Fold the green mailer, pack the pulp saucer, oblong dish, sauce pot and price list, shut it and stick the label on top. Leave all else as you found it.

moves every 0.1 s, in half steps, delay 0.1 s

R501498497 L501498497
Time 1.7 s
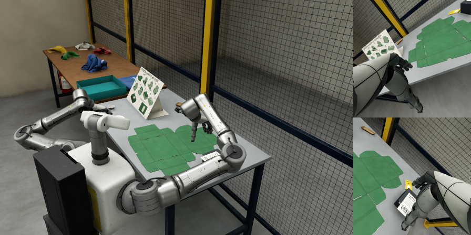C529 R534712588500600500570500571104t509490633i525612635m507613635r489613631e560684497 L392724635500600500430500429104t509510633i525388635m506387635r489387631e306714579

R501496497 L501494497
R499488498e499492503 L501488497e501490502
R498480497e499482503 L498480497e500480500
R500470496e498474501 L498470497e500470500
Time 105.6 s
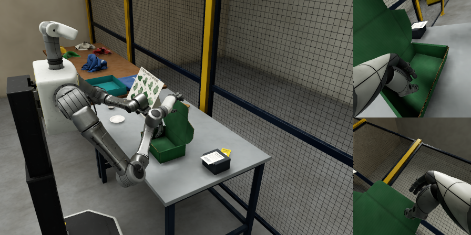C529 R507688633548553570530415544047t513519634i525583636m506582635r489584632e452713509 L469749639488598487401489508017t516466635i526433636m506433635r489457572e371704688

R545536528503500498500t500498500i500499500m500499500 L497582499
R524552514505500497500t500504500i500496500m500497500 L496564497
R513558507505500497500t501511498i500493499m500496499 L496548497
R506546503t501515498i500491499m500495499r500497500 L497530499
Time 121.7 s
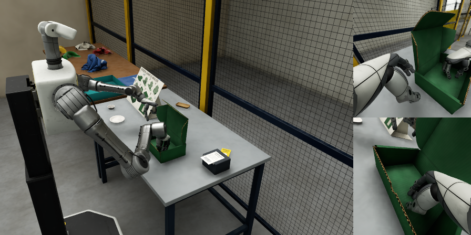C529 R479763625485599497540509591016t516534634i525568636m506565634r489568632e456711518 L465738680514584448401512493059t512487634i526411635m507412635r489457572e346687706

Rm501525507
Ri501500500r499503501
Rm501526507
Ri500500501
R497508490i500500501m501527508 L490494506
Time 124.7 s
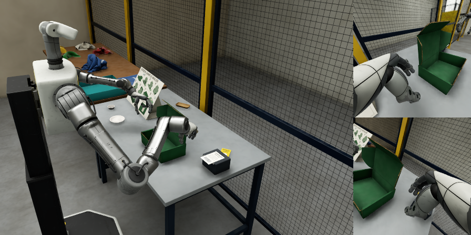C529 R514712579490595530562482577043t514521634i525580635m506580635r488581632e459691471 L448731690513584448401511493059t512487634i526411635m507412635r489457572e329676711

hold
hold
Lt500502500i500496500m500499500
Lt497516500i500481496m500488498r500499507
Lt495533495i500465490m500475495r498488531
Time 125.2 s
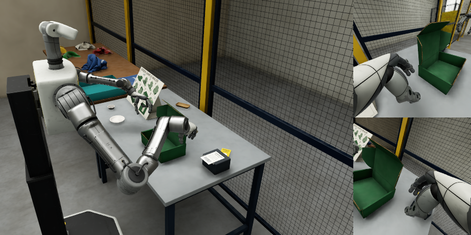C529 R514712579490595530561482577043t514521634i525580635m506580635r488581632e459691471 L448731690513584447401511493068t512491634i526405635m507409635r489457574e329676711

Lt494543486i499459483m500459486r497447548
Lt496535482i499466481m499458479r495416533
Lt498521486r501422506
Lt499515489i500492493r503456490
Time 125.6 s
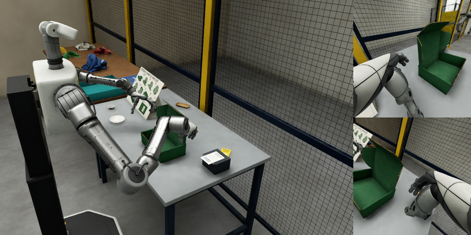C529 R514712579490595530561482577043t514521634i525580635m506580635r488581632e459691471 L448731690513584447401511493104t507526625i525360614m506360615r485378620e329676711

Lm500497497r504484493
Lr501490494
L490500503503498501500t500495505i500503502m500502502r500499501
L459512521510490506500t501490509i500506506m500506506r500505505
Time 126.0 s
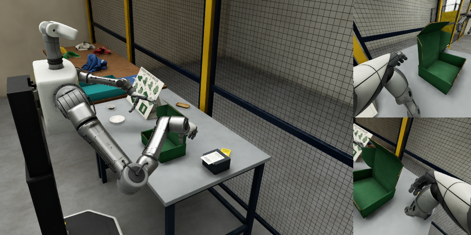C529 R514712579490595530561482577043t514521634i525580635m506580635r488581632e459691471 L448731691514584448401511492104t506538617i525358612m506358613r488359611e329675711

L428524540519482510500i500509509m500509509r500510509
L414528547522478511500t501491505i500510509m500511509r500510509
L414530547524478510500t501490504i500511509m500511509r500510508
L417532548525478511500t501490504i500511508m500511508r500505504
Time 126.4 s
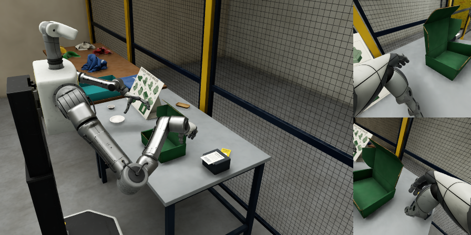C529 R514712579490595530561482577043t514521634i525580635m506580635r488581632e459691471 L431737701514592463402506479104t507526625i525370624m506370624r489372622e314671709

L420532549525478511500t500495503i500501500m500500499r500503502
L420532549525478511500t498495503i500504501m500501499r500502501
L417532548523478512500t499508496i500503502m500503502r500504502
L415532549523478512500t500505497i500502503m500503504r500503502
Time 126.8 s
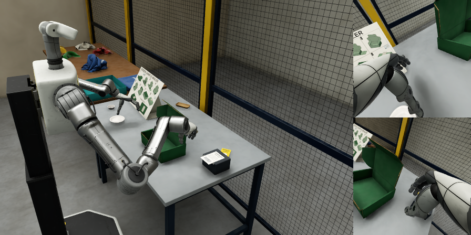C529 R514712579490595530562482577043t514521634i525580635m506580635r488581632e459691471 L414744713510598481407503464104t508520629i525377627m506374626r489376625e300673702

L415534549525476511500t500502498i500502502m500503503
L418534550525476511500t501496501i500502502m500503502
L427530545522480511500t501495501i500502501
L453518526516488507500t500494502i500504501
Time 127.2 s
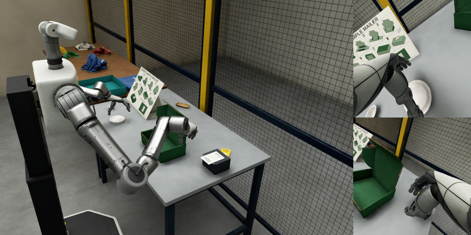C529 R514712579490595530561482577043t514521634i525580635m506580635r488581632e459691471 L397751724504600499413503450104t508520627i525379630m506379630r489378626e290678693

Lt500484504i499510503m500505501
R499500498 Lt500500501i500499500m501500500
L500500500t499504499m500499500
L499506498m500497500
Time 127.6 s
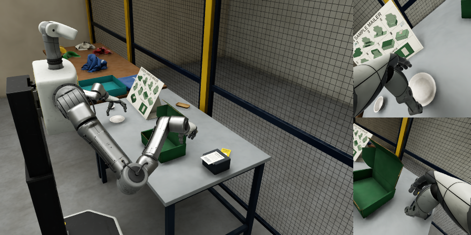C529 R514712579490595529562482577043t514521634i525580635m506580635r488581632e459691471 L395752725503600502414503448104t508516629i525381631m507380630r489378626e289680691

L501528497
L502548495
L502550495
L501536497
